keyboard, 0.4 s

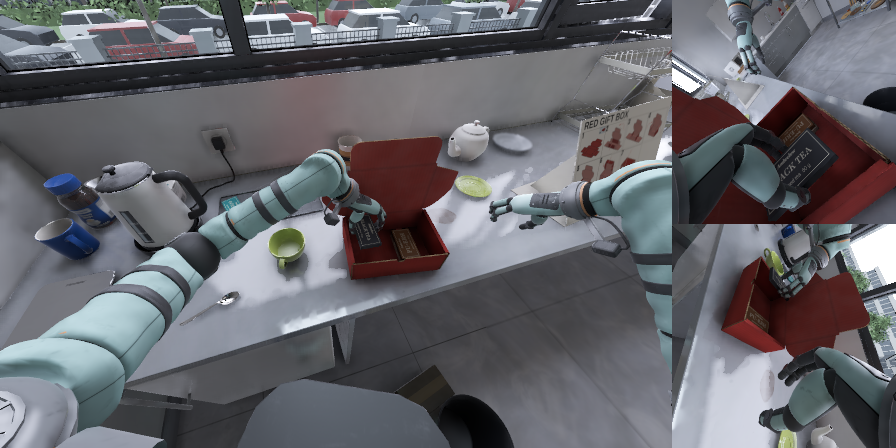R 386 381 341, 19 93 32, -85 0 53, 43, tips 12 11 105, 18 67 106, 3 68 105. L 67 432 367, -1 100 1, -98 -1 -20, 47, tips 13 -9 105, 18 -69 105, 3 -69 105. Base. Head 8 42. Camera 1383, -1 75 66, 100 2 0

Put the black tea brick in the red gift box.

L> d25 f55 w7 e4 x15
